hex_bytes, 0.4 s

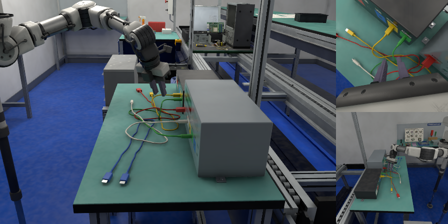R -25 339 1049, 23 91 34, 83 -1 -56, 26. Base. Camera 428, 1 37 93, 100 -2 0

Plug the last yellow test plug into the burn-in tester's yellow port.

AB151495A9727F74E4C25800800800
